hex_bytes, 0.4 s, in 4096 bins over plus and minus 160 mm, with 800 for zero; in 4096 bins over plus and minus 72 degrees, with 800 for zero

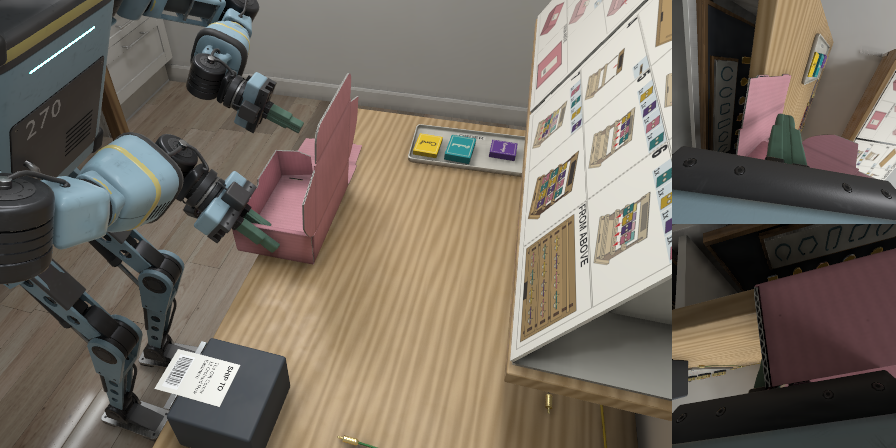R -126 644 646, 74 63 -22, 28 0 96, 9. L -101 624 963, 87 42 -26, 41 -91 -11, 0. Base. Camera 682, -2 69 73, 100 3 0

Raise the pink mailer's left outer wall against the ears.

800800800800800800FEF8316627B66017ED7FFFFF800800800
